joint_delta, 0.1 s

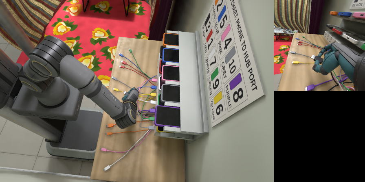R joints 18 31 -2 110 -124 -71 83, 408 36 95, -38 41 -83, 62 78 10, 6, tips 15 26 90, 17 51 92, 5 37 53. Torso joints 528. Base. Camera 459 -325 832, -1 46 -89, 99 10 4

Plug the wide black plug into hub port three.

R513455536585657613521494t501512495i501489494m500500500 B500500500
